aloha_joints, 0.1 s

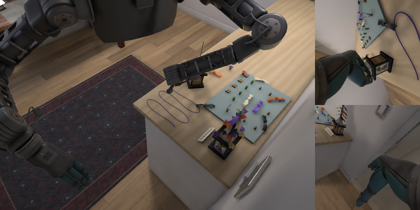R joints -24 56 23 122 76 -68 -26, 412 -385 1016, 1 0 -100, 78 63 0, 96, tips 15 -12 123, 21 106 124, 4 106 125, -13 107 122. L joints 80 21 -133 126 97 -102 149, 113 223 935, -80 33 -50, -45 -88 14, 3, tips 15 -31 124, 17 -54 126, 7 -44 71, -10 -40 63. Torso joints 450. Base. Camera 717 -247 1612, -55 28 -79, 43 90 1
[1.396, 0.362, -2.326, 2.199, 1.700, -1.776, 2.600, 0.03, 0.015, -0.031, 0.124, 0.017, -0.054, 0.126, 0.007, -0.044, 0.071, -0.010, -0.040, 0.063, -0.416, 0.969, 0.401, 2.123, 1.323, -1.184, -0.452, 1.00, 0.015, -0.012, 0.123, 0.021, 0.106, 0.124, 0.004, 0.106, 0.125, -0.013, 0.107, 0.122, 0.450, 0.000, 0.000, 0.000]

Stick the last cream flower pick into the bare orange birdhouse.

[1.421, 0.360, -2.393, 2.195, 1.676, -1.824, 2.714, 0.00, 0.015, -0.033, 0.124, 0.017, -0.052, 0.125, 0.006, -0.044, 0.071, -0.010, -0.040, 0.064, -0.416, 0.970, 0.401, 2.123, 1.323, -1.184, -0.451, 1.00, 0.015, -0.012, 0.123, 0.021, 0.106, 0.124, 0.004, 0.106, 0.125, -0.013, 0.107, 0.122, 0.450, 0.000, 0.000, 0.000]
